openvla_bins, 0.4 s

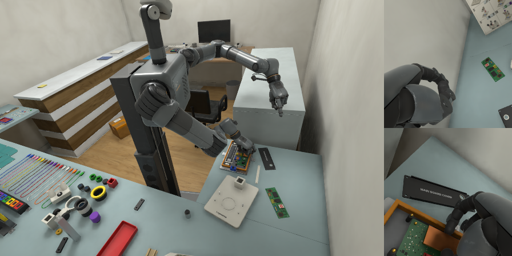R 327 153 1192, 15 80 58, 82 23 -53, 10, tips 17 27 108, 25 63 109, 6 45 64, -13 42 57. L 433 -98 1015, 19 83 52, -18 -50 85, 0, tips 35 -77 94, 30 -110 121, 6 -40 64, -13 -37 59. Base. Camera 877, -12 -81 -58

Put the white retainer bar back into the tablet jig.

128 128 128 128 128 128 25 127 120 131 129 137 132 128 128 128 128 128 128 128 128 128 128 128 128 0 128 128 128 128 128 128 128 128 128 128 128 128 128 128 128
